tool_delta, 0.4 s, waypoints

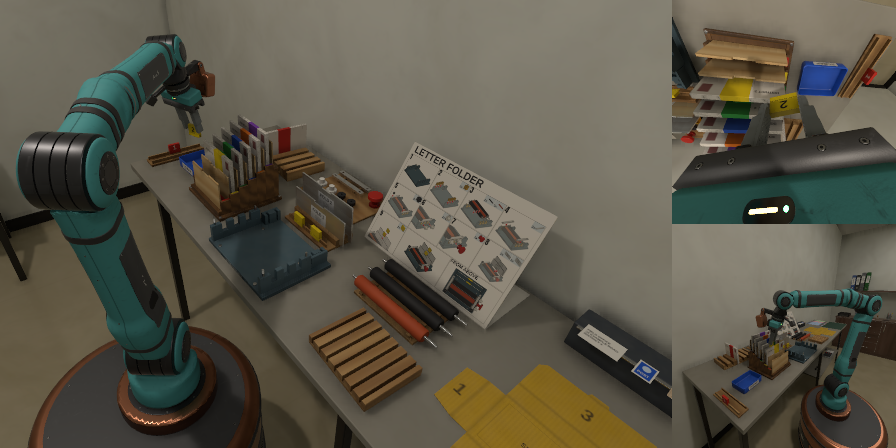R -379 573 1213, 12 97 21, -86 0 51, 39. Camera 802, 4 59 80, 100 -6 0

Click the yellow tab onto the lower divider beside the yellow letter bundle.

R516437500509500534490
